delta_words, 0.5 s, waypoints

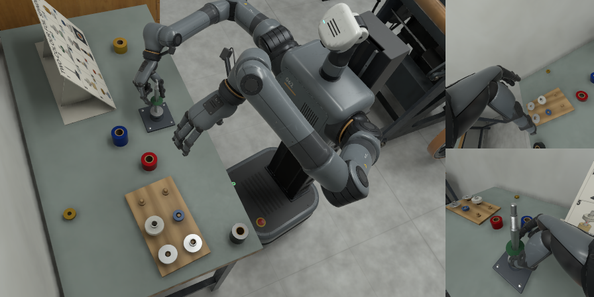R -82 1164 858, 40 83 -39, -76 7 -64, 25, tips 18 16 124, 26 71 125, 6 44 67, -13 42 60. L 57 822 521, 0 100 0, 83 0 56, 96, tips 17 13 122, 29 -106 123, 6 -107 125, -18 -107 121. Base. Camera 2058, 12 86 50, 99 -14 0

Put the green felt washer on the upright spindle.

R left 1 down 55 tipaway 0 close 15t500502500i500498500m500500500r500500500 L right 0 B500500500
